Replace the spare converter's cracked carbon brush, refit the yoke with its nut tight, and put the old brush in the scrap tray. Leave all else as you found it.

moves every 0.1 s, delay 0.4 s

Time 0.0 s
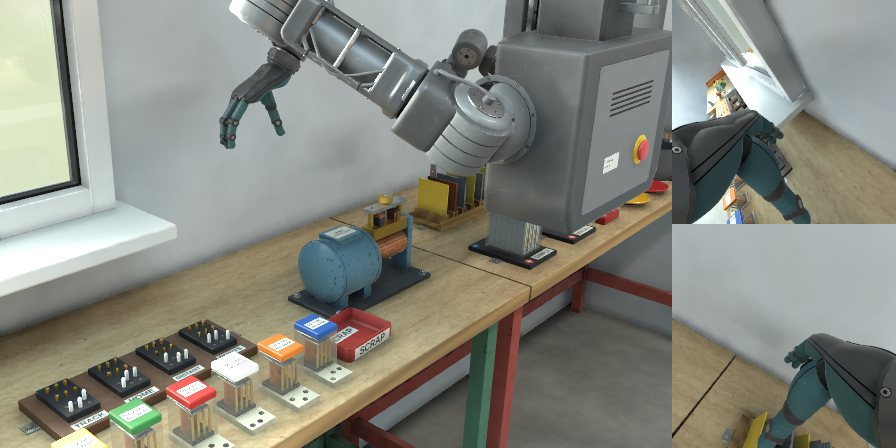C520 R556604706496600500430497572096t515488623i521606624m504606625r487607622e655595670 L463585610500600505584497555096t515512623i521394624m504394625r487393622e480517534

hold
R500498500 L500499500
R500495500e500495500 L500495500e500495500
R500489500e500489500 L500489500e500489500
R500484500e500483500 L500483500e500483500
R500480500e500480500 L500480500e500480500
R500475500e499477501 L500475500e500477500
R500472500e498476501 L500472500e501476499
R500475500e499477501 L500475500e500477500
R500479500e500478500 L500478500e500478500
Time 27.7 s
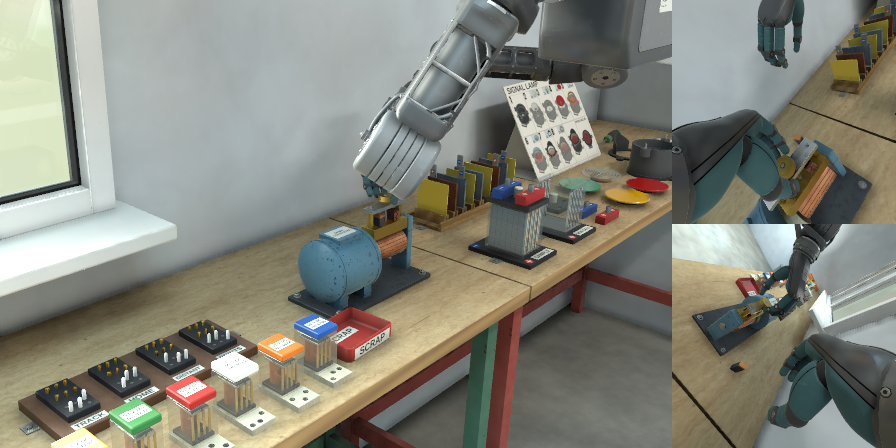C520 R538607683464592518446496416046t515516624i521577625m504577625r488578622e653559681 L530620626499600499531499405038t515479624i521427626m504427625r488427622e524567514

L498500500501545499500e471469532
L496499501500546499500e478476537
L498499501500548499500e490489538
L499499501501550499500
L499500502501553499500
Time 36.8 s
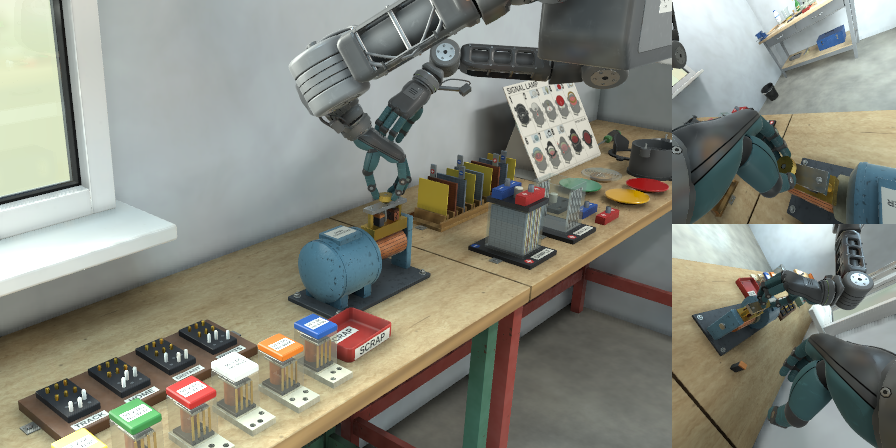C520 R538607683464592518446496416046t515516624i521577625m504577625r488578622e653559681 L529620625499600499401499489022t515471624i521435625m504434625r488440622e500546542

L502500500500455500500t502494499i499506499m500504499e524525468
L501500500499455500500t502492498m500505498
L501500501499455501500t502491498i499506498m500506498
L500500501499453501500t502493498
L500500501500447501500
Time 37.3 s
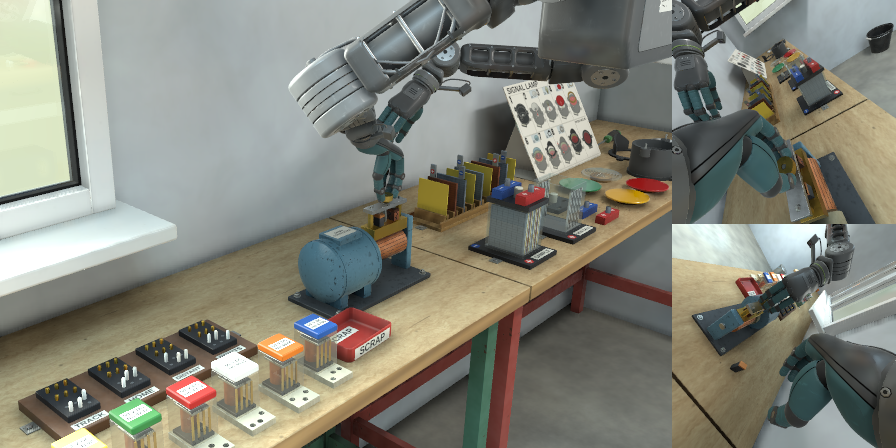C520 R538607683464592518446496416046t515516624i521577625m504577625r488578622e653559681 L530620625500600499447500415023t514472624i522435625m504433626r488441622e503549521

L499500501499442501500t501492498
L499500501499440501500t501489497i499508498m501507498
L498500501499440501500t501487497i499509498m501508498
L498500501498440501500t501487496
L498500500498440501500
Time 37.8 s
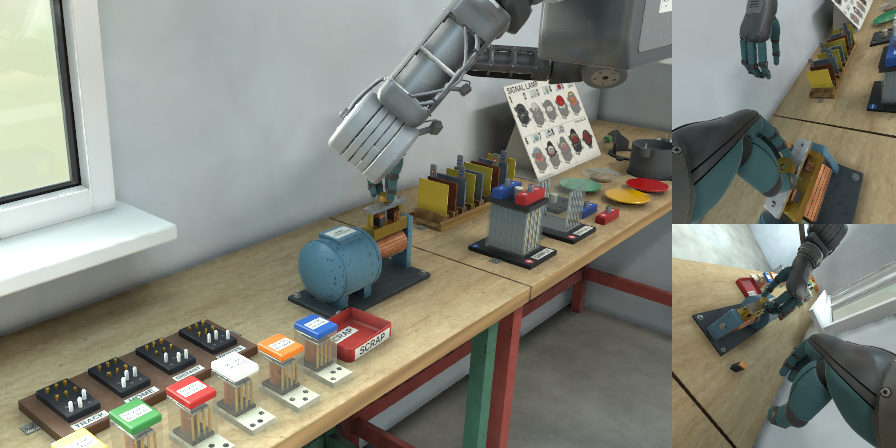C520 R538607683464592518446496416046t515516624i521577625m504577625r488578622e653559681 L530619626502600500526499404022t516471624i521435625m503433626r488441622e519563513

L499501500498440501500t499489497i500507498m500506498e549514552
L499501499498449501500t499492498i500504498m500504498
L500500499498471501500t499493499i500504499
Lt499494499i499503500
L501501499499499500500t500492498i499505499
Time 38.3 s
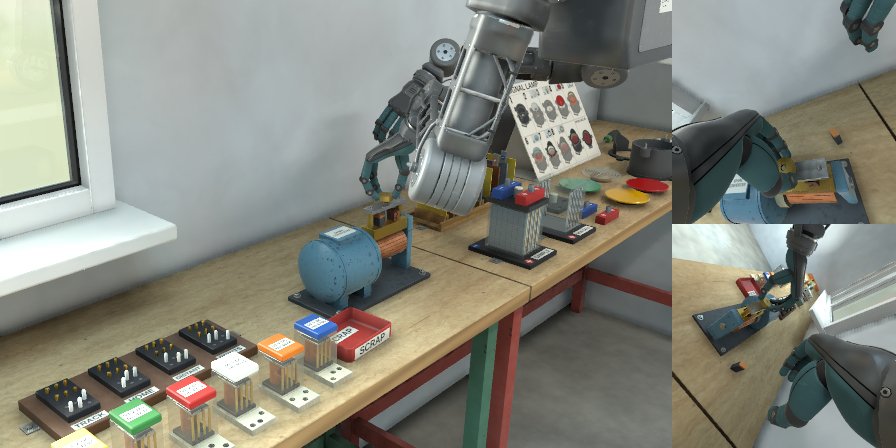C520 R538607683464592518446496416046t515516624i521577625m504577625r488578622e653559681 L529619627501600501597499474021t516472624i521436625m504434626r488441622e547580529

L501501499t500490497i499506498m500505498
Li500505498
L501501499500505500500t500495499i500503499m500503499
L501501499500514500500t500499500i500501500m500501500
L502500498500526500500t500502500i500498500m500498500r500498500
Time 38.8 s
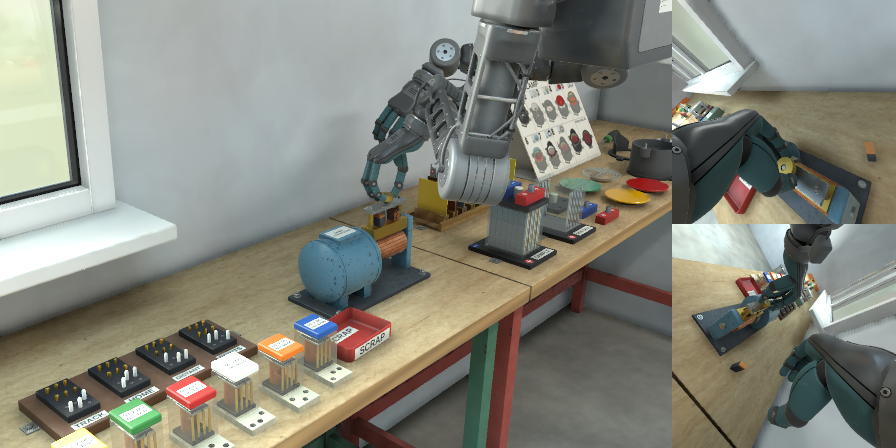C520 R538607683464592518446496416046t515516624i521577625m504577625r488578622e653559681 L529619627500600501598500522022t516472624i521436626m504434625r488441622e557581541

L502500498500541500500t499504500i500496500m500496500r500496500e468494463
L502500498500552500500t498507500i500491500m500492500r500489500
L501499498501557500500i499492500m501493500r500489500
L502499499501558499500i499495500m501497500r500490500e447475459
L502499499501558499500t500501500i500499500
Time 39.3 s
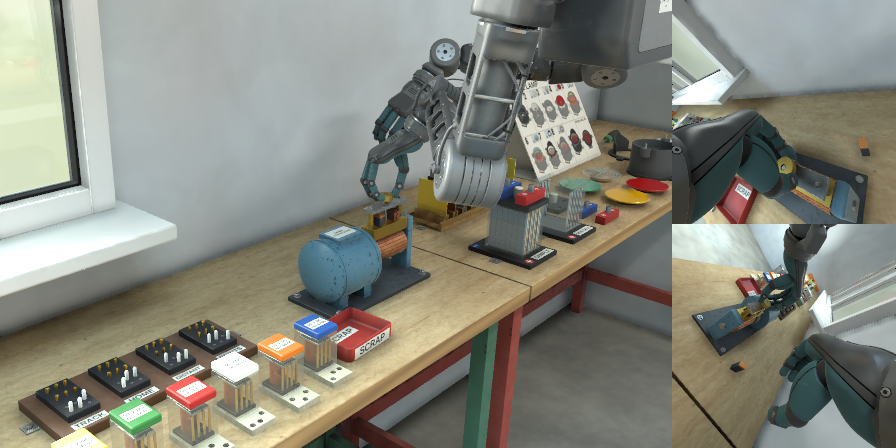C520 R538607683464592518446496416046t515516624i521577625m504577625r488578622e653559681 L529619627500600500600500505024t517473624i521435626m503433625r488440622e554581537

L500498499501558499500i500501500m500502500
L500499498501558499500
L500499498501556499500
L499499499502551499500
L498498500502547499500
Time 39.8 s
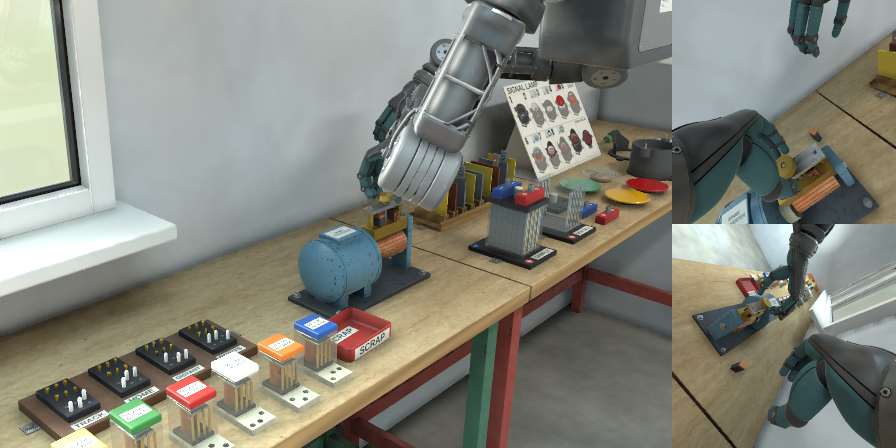C520 R538607683464592518446496416046t515516624i521577625m504577625r488578622e653559681 L530620626500600499561499421038t515479624i521426626m504426625r488427622e530572516

L499499500501545499500e465466523
L498499500501545499500e469467531
L497499500501546499500e476473535
L498499500501548499500
L499499501501550500500
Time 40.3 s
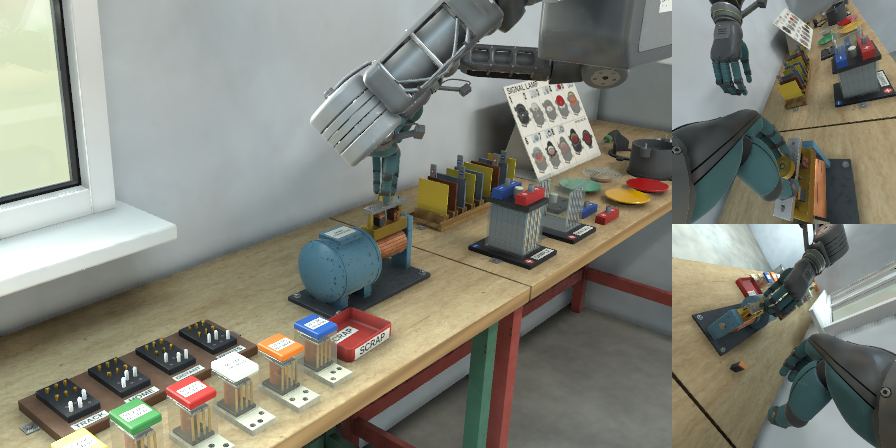C520 R538607683464592518446496416046t515516624i521577625m504577625r488578622e653559681 L530620625500600499474499404037t515479624i521427626m504427625r488426622e508554516

L499499501501553500500
L498500502500555500500e504498552
L498500502500556500500
L499500502500557500500
L500500501500557500500e512491552
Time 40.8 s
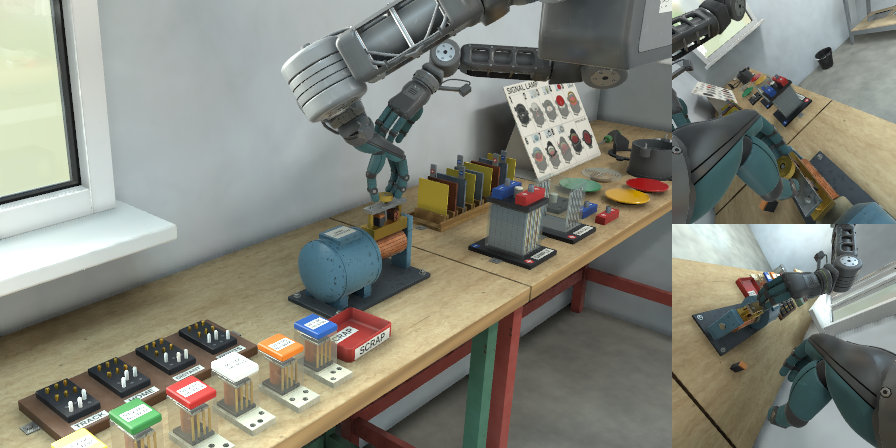C520 R538607683464592518446496416046t515516624i521577625m504577625r488578622e653559681 L529620625500600500411500454037t515479624i521427626m504427625r488426622e499544532

L499500502500555501500e511486549
L498500502500537501500
L499500500499516501500
hold
L499500500
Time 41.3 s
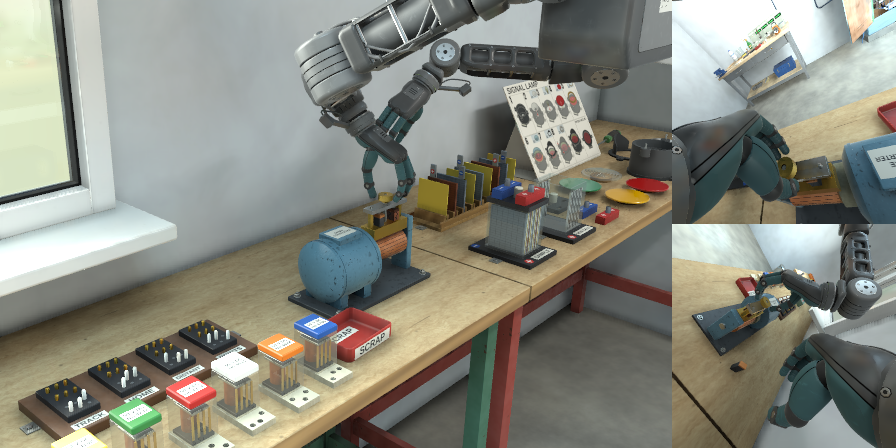C520 R538607683464592518446496416046t515516624i521577625m504577625r488578622e653559681 L529620625501600500412500548037t515479624i521427626m504427625r488426622e502542558

L500500501500500500500t500496500i500505500m500505500r500505500
hold
Lt500496500i500506500m500505500r500505500
L500500500500499500500t500496500i500505500m500505500r500505500
L500500500500498500500i500504500
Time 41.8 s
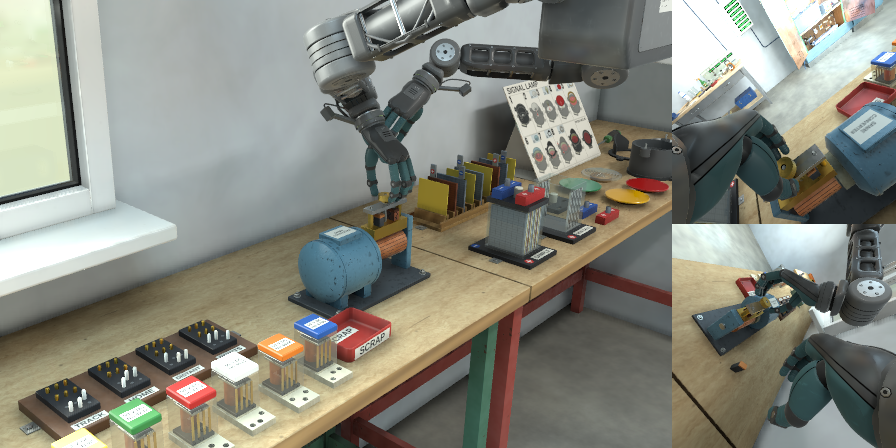C520 R538607683464592518446496416046t515516624i521577625m504577625r488578622e653559681 L528620626500600499433500574037t515479624i521427626m504427625r488426622e504540566

L500500500500495500500t500497500i500501500m500501500
L499500500500490500500t500496499i500504499m500502499r500506500
L500500500500476500500t501484496i500510497m500506498
L501500499500461500500t502475491i499516494m500510496e489504470
L501500499500449500500t502479493i499514496m500509497
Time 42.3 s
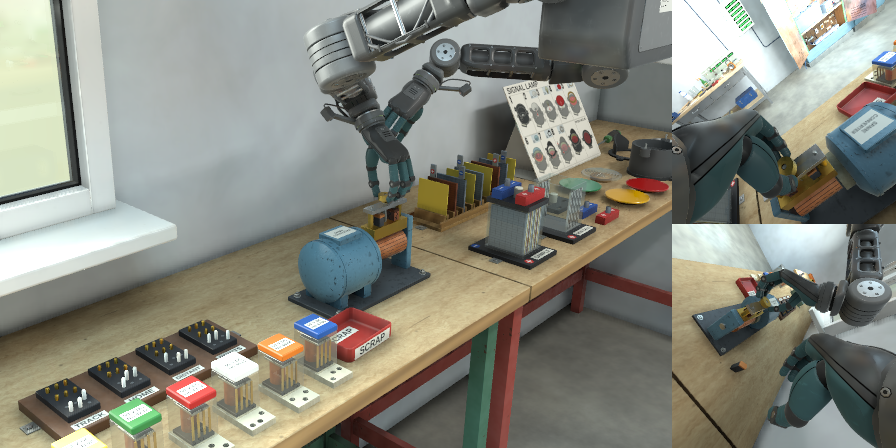C520 R538607683464592518446496416046t515516624i521577625m504577625r488578622e653559681 L528620626500600499432500573025t515474624i521434626m504434626r488434622e504540566

L501499499500444500500t501487496i499509498m500506498
L501499500500442500500t502486496i500510497m501507497e489502446
L501499500500442500500
L501499500500445500500i500509497
L501499500500449500500t501487497m500506498
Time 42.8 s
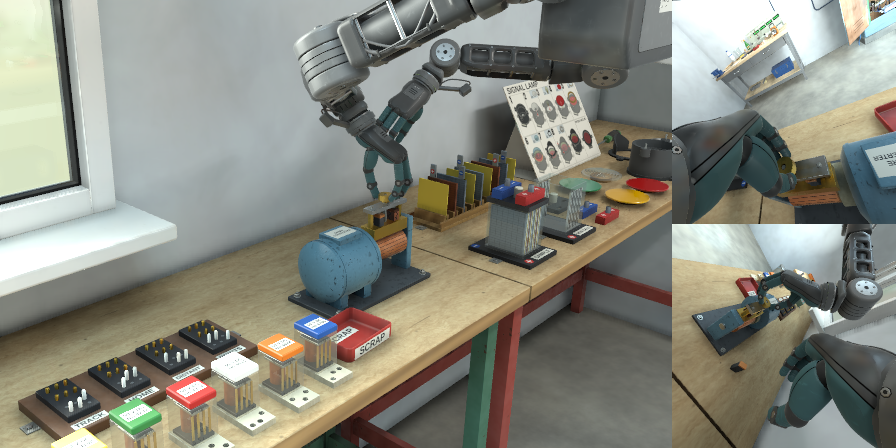C520 R538607683464592518446496416046t515516624i521577625m504577625r488578622e653559681 L528620625500600499405500531021t515471624i521436625m504434626r488440622e500542554

L501499500500452500500e508509461
L501499500500453500500t502488497i499508498e520524461
L502500500500453500500e531535463
L501500500499453500500t503489497i499507498e533534471
L501500501499454500500t503490497
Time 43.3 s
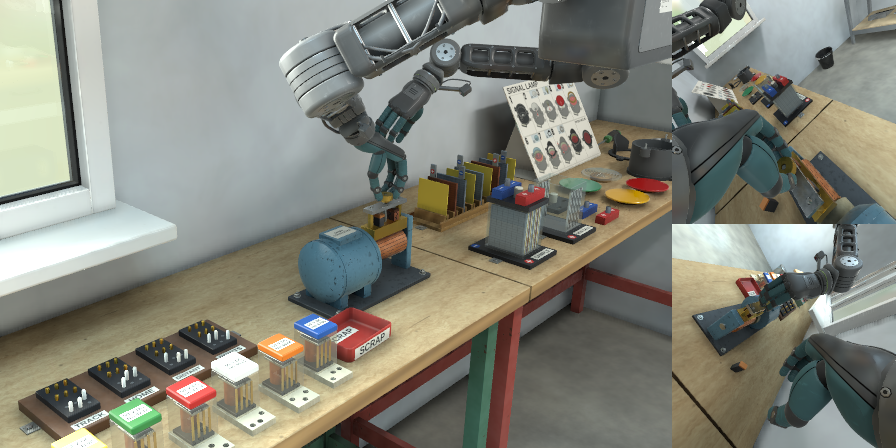C520 R538607683464592518446496416046t515516624i521577625m504577625r488578622e653559681 L529620625500600499421499439022t515472624i522436625m504433625r488440622e497542530

L500500501499452501500t503491498i500506498m500506498
L500500501499447501500
L500500501499442501500i499507498
L500500501499440501500t501490497i499508498
L500500501499440501500t501489497
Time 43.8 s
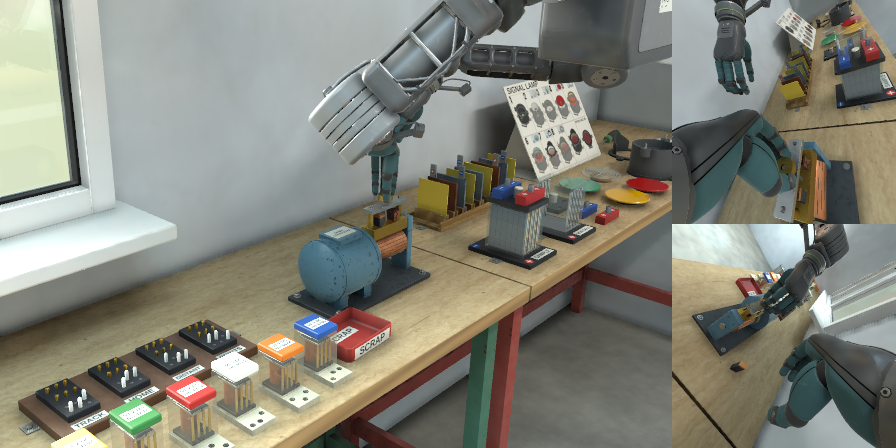C520 R538607683464592518446496416046t515516624i521577625m504577625r488578622e653559681 L530619626501600499491500400023t515472624i521435625m504433626r488440622e511556514

L499500501498440501500
L499500501498440501500e550521548
L499500501498440501500e540512554
L500500500498449501500
L501500500498470500500
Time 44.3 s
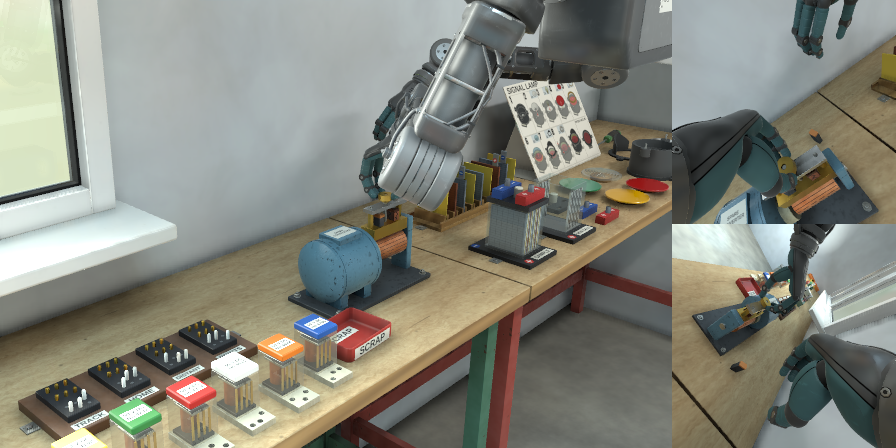C520 R538607683465592518446496416046t515516624i521577625m504577625r488578622e653559681 L530619627501600501584500445023t516472624i521435625m504434625r488440622e542578524

hold
hold
L502500500499500500500t502492498i500504499m501504499
L501500500499503500500t501496499i500502499m500502499
L502500500500512500500t500499500i500501500m500501500
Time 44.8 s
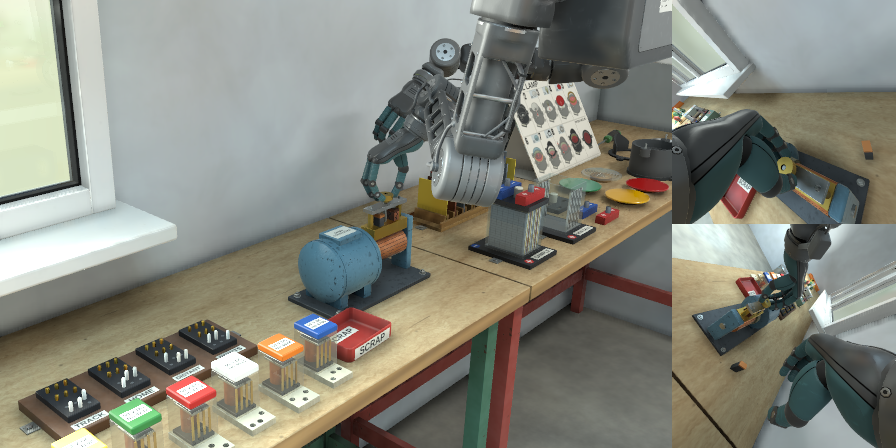C520 R538607684464592518446496416046t515516624i521577625m504577625r488578622e653559681 L529619627500600501598500520022t515472624i521436625m504434625r488440622e555581540

L502500500500525500500t500502500i500499500m500499500r500498500
L502500499501541500500t499504500i500497500m500497500r500496500e467494464
L502500499501552500500t499507500i500493500m500494500r500490500
L501500498501556500500m500494499r500489500
L501499498501557500500t500503500m500496500r500491500e448473460
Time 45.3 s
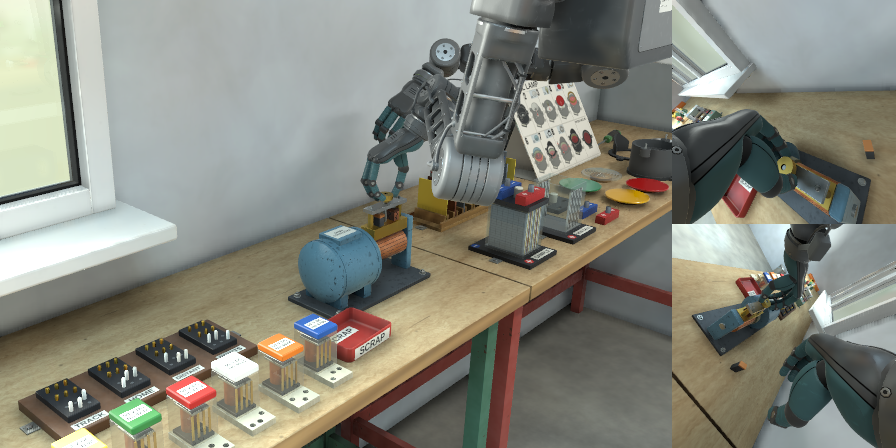C520 R538607683464592518446496416046t515516624i521577625m504577625r488578622e653559681 L529619627500600500599500514024t516473624i521434625m504433626r488440622e554581540

L500499498501557499500i500499500m500499500
L499499498501557499500
L499499498501557499500
L499499498501555499500
L497499499501550499500
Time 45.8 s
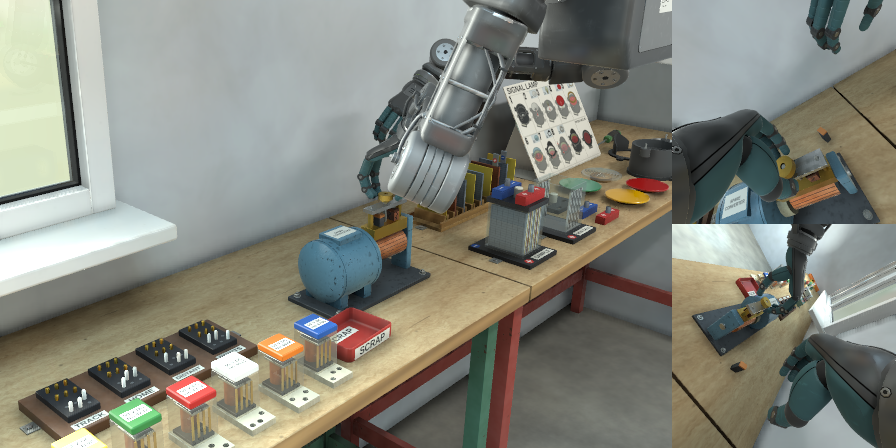C520 R538607683464592518446496416046t515516624i521577625m504577625r488578622e653559681 L530619627500600500575500434037t515479624i521427626m504426625r488428622e534574520

L497499500501546499500
L498499500501543499500e471471522
L498499500501542500500
L497500501501543500500
L499500501500547499500
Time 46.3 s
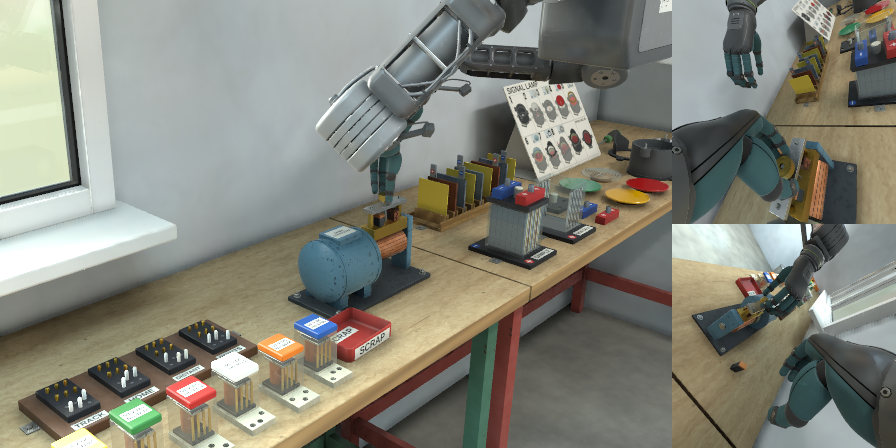C520 R538607683464592518446496416046t515516624i521577625m504577625r488578622e653559681 L530619625500600499489499401037t515479624i521427626m504427625r488427622e510555514

L498500501500552499500
L498499501501555500500
L499500501501557500500
L499500501500557500500
L499500502500557500500e508492555
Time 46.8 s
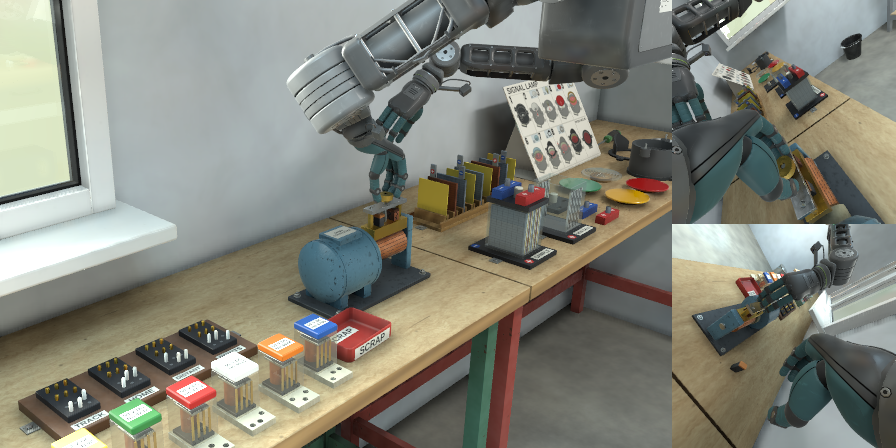C520 R538607683464592518446496416046t515516624i521577625m504577625r488578622e653559681 L529620625500600500422500437037t515479624i521427626m504427625r488427622e500547527

L499500502500557501500e508486554
L498500502500555501500
L499500501500538501500
hold
L499501499
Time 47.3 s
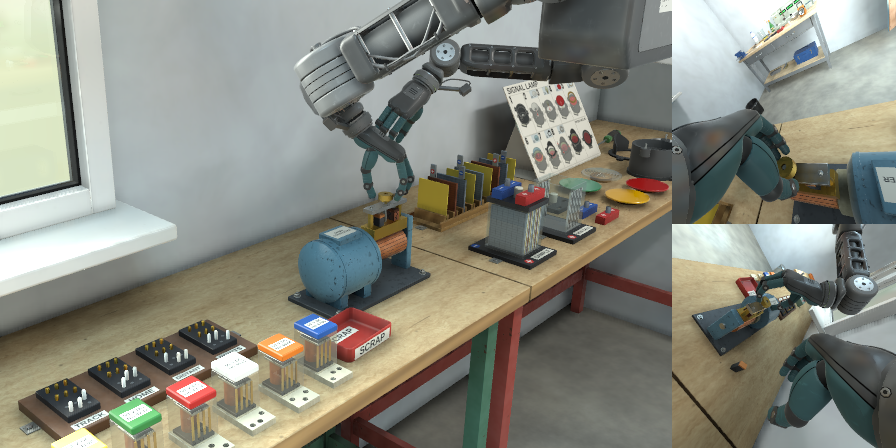C520 R538607683464592518446496416046t515516624i521577625m504577625r488578622e653559681 L528619625501600500404501529037t515479624i521427626m504427625r488427622e502546552

hold
Lt500495500i500506500m500505500r500505500
hold
Li500506500m500506500r500506500
Lt500496501i500504500m500505500r500505500
